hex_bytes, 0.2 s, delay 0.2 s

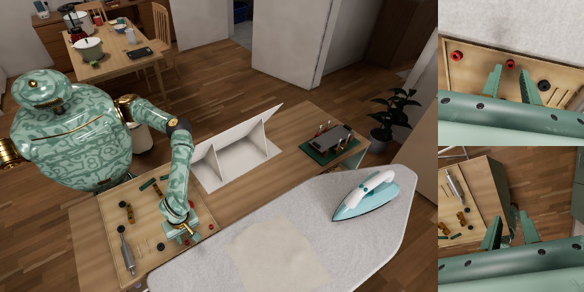R -619 560 240, 0 100 0, -86 0 -50, 31. L -173 828 364, -2 100 -2, -86 -2 -51, 32. Base. Camera 889, -5 72 69, 100 6 0

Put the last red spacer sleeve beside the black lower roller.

800800800800800800B6D7F97FE87A800800800B62800800800
